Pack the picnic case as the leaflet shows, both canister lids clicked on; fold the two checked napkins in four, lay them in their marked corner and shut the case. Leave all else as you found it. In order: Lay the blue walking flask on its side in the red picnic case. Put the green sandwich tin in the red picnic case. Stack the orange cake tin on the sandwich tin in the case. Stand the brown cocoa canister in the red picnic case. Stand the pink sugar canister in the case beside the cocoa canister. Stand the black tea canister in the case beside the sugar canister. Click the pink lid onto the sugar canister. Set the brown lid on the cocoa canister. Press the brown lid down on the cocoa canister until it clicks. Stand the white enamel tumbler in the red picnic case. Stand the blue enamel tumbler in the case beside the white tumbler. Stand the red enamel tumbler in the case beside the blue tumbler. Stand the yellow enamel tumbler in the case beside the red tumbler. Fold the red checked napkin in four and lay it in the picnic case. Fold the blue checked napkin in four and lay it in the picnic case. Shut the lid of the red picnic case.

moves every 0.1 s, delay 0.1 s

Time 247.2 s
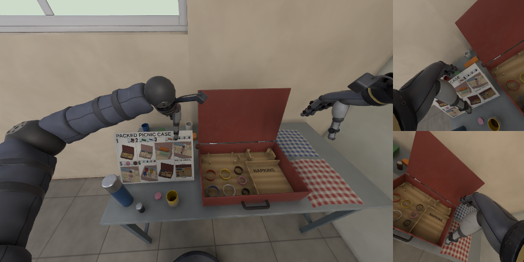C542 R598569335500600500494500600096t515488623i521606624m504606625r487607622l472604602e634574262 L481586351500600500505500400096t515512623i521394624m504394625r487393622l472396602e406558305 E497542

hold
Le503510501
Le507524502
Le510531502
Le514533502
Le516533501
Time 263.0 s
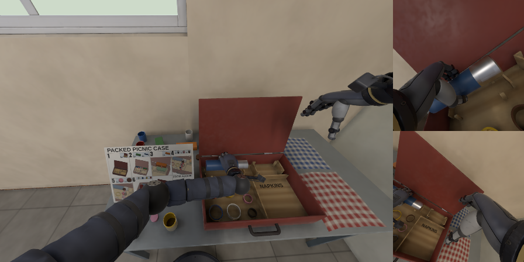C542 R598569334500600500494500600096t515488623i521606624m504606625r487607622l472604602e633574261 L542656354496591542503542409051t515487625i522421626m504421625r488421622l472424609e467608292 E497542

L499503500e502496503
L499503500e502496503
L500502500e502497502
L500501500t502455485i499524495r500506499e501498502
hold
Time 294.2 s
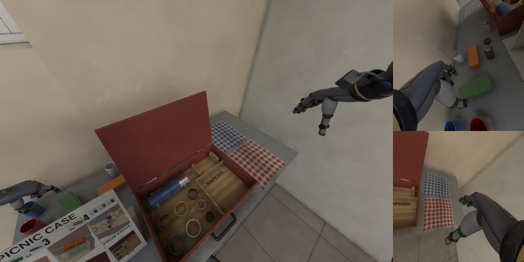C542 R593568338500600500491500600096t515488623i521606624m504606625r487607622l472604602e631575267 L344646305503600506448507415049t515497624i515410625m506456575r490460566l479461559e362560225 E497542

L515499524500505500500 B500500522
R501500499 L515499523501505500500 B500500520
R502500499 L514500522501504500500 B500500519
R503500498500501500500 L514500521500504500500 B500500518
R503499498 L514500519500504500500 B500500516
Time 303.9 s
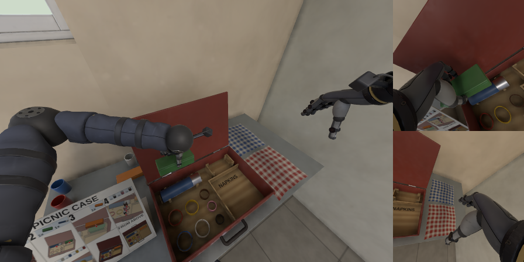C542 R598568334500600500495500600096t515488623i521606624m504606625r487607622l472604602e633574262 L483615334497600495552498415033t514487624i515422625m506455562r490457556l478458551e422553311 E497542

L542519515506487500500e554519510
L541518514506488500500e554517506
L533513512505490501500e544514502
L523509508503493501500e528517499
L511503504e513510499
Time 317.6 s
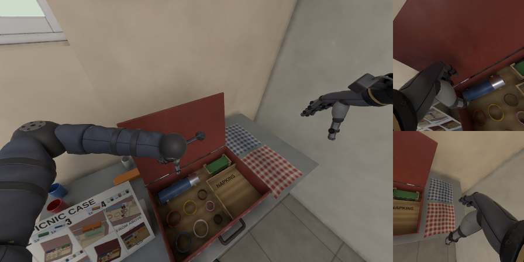C542 R598569335500600500494500600096t515488623i521606624m504606625r487607622l472604602e633575262 L473618328506600492556490418048t515496624i515411626m506457574r490460566l478461560e408559306 E497542

L457484484495498498500
L457485485495498498500
L456486486496498498500
L455488488497499497500
L453492492498500497500e459496449
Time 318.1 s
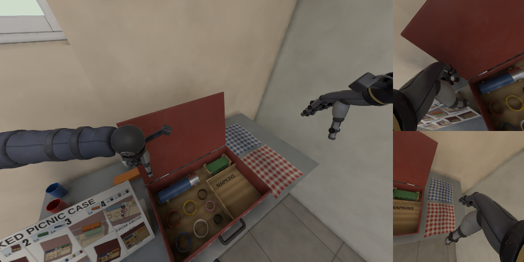C542 R599569335500600500494500600096t515488623i521606624m504606625r487607622l472604602e633575262 L448609319512598484558481421048t515496624i515411626m506457574r490460566l478461560e380555283 E497542

L452495496500501497500e464499446
L453500501502502497500e470505446
L454506505503502497500
L456513510504502497500
L460519515505502498500
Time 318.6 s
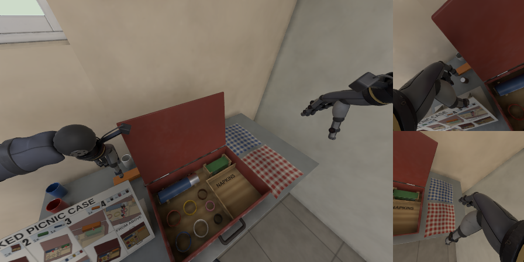C542 R599568335500600500494500600096t515488623i521606624m504606625r487607622l472604602e633575262 L423611320517598487554480419048t515496624i515411626m506457574r490460566l478461560e365557255 E497542

L464525519506501499500
L468529521507500500500
L473532522508500501500
L476534522508500501500
L477534523508500500500
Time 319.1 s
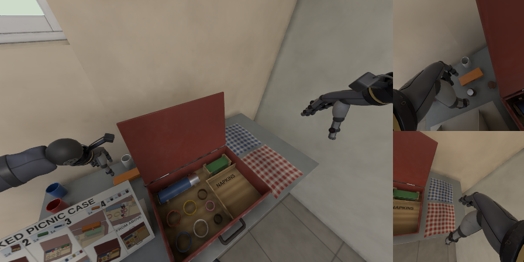C542 R599568335500600500494500600096t515488623i521606624m504606625r487607622l472604602e633575262 L406627332517599499553490416048t515496624i515411626m506457574r490460566l478461560e363561247 E497542

L478535523508499500500
L478535524508499501500
L479534523507500501500
L484527518506500500500
L490518513505499500500
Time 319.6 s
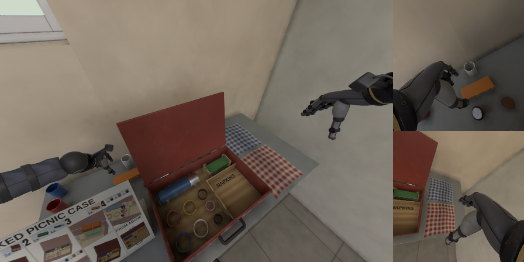C542 R599568334500600500494500600096t515488623i521606624m504606625r487607622l472604602e633575262 L394644343516598511553500415048t515496624i515411626m506457574r490460566l478461560e364565251 E497542

L496509507
hold
L501500500
hold
hold
hold
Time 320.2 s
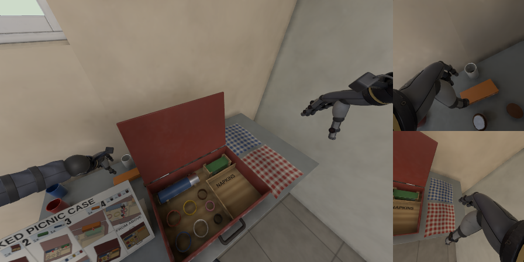C542 R599568335500600500494500600096t515488623i521606624m504606625r487607622l472604602e633575262 L393646345516598513554503416048t515496624i515411626m506457574r490460566l478461560e365567252 E497542

hold
L501500501
hold
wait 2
Le500494503
Le500491504
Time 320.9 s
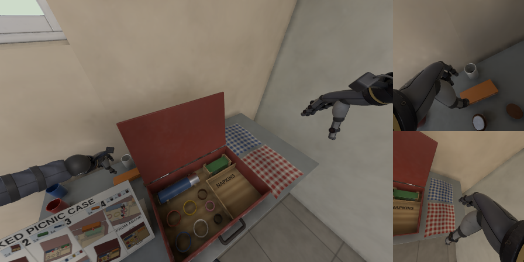C542 R599568335500600500494500600096t515488623i521606624m504606625r487607622l472604602e633575262 L393646346516598513554503416048t515496624i515411626m506457574r490460566l478461560e365567253 E497542

Le501489507
Le501488507
Le501488507
Le501487507
Le501487507
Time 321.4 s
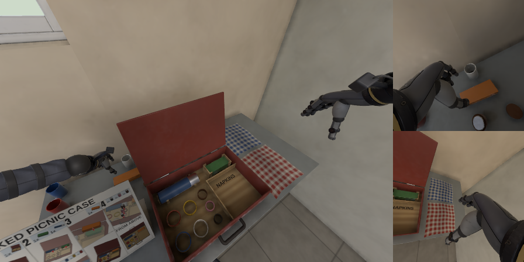C542 R598568335500600500494500600096t515488623i521606624m504606625r487607622l472604602e633574262 L393646346516598514554503416048t515496624i515411626m506457574r490460566l478461560e365560257 E497542

Le502488508
Re501499498 Le503487508
Re499502502 Le504486509
hold
hold
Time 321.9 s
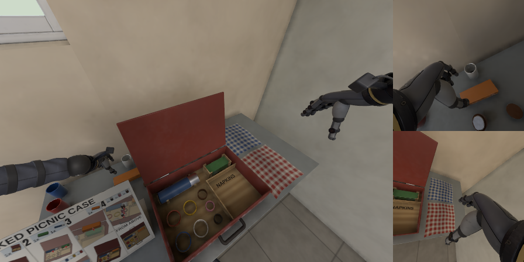C542 R598568335500600500494500600096t515488623i521606624m504606625r487607622l472604602e633575262 L393646346516598514554503416048t515496624i515411626m506457574r490460566l478461560e367554261 E497542

hold
hold
L502506501
L504514502e502511506
Re499502502 L506521504e503518507
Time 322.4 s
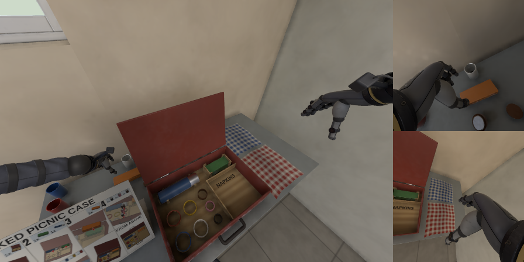C542 R599568335500600500494500600096t515488623i521606624m504606625r487607622l472604602e633575263 L394648346516598513554503416048t515496624i515411626m506457574r490460566l478461560e367555262 E497542

L507526505e504522508
L508528505e506522511
L508529504
L507527504
L507526503
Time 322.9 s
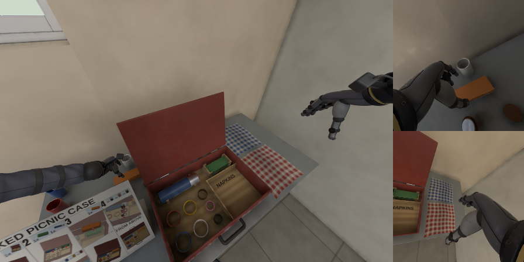C542 R599568335500600500495500600096t515488623i521606624m504606625r487607622l472604602e633575263 L398663348516598513554502416048t515496624i515411626m506457574r490460566l478461560e371567269 E497542

L505524503
L503522502
L501521500
L500519500e507510508
L500515500
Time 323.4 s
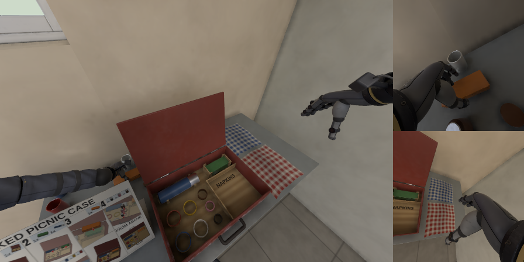C542 R599568335500600500494500600096t515488623i521606624m504606625r487607622l472604602e633575263 L400675349516598513554502416048t515496624i515411626m506457574r490460566l478461560e375574273 E497542

L500510500
L500505499
L500501500
hold
hold
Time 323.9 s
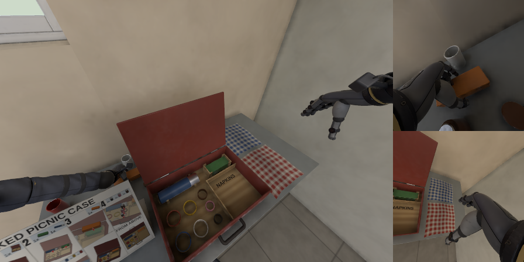C542 R599568335500600500494500600096t515488623i521606624m504606625r487607622l472604602e633575263 L400679349516598513554503416048t515496624i515411626m506457574r490460566l478461560e376576274 E497542

Lt500496500i500503500
Lt500495500
Lt500495500i500503500
Lt500495500i500503500
Lt500496500i500504500
Lt500496500
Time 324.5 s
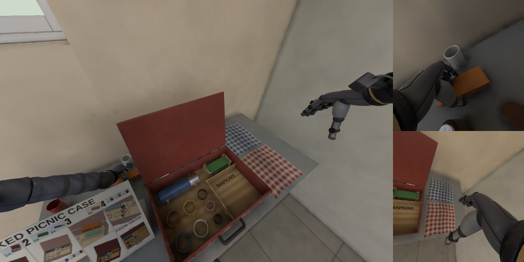C542 R599568335500600500494500600096t515488623i521606624m504606625r487607622l472604602e633575263 L400679349516598513554503416038t515489624i515416626m506457574r490460566l478461560e376576274 E497542

Lt500497500i500504500
Lt500501500i500504500
Lt500502500i500504500
Lt500496500
Lt500487499i501511499m500500498r500500498l501500498
Lt501479497i502519497m500500497r500500497
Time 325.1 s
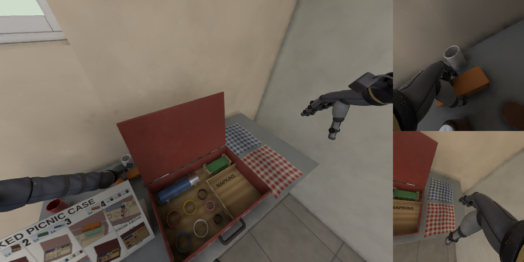C542 R599568335500600500494500600096t515488623i521606624m504606625r487607622l472604602e633575263 L400679349516598513554503416035t515488624i515420626m506457574r490460566l478461560e376576274 E497542

Lt501478497i502521496m500500497l501500497
Lt501477496i502523495m500500497r500500497
Lm500500497r500500497l500500498
Lm500500497r500500497l500500498
Lm500500497r500500497l500500498
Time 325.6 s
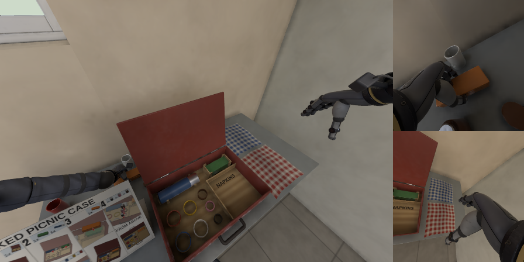C542 R599568334500600500494500600096t515488623i521606624m504606625r487607622l472604602e633575263 L400679349516598513554503416032t515486624i514421625m506456569r490460561l479461555e376576274 E497542

L500498500
L500492500i503522496m500500497r500499497l500499498
L500483500
L498473499m500500497l500499498
L496465497t502477496m500499498r499499499
